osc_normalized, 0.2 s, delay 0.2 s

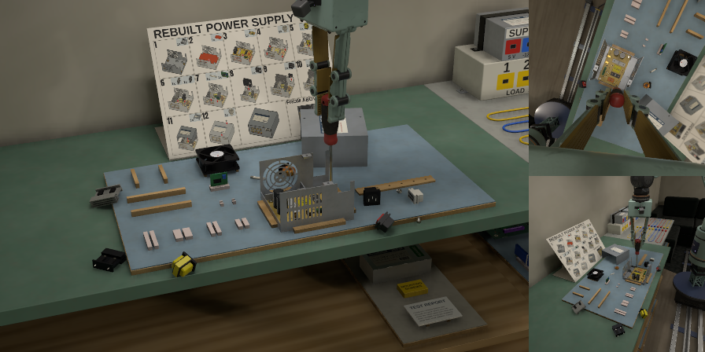R 781 505 211, 0 2 -100, 98 -19 0, 30. Base. Camera -223 1558 816, 67 -59 -46, -67 -74 -3

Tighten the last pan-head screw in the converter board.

[0.000, -0.005, 0.000, -0.002, 0.008, -0.473, 0.76, 0.000, 0.000, 0.000]
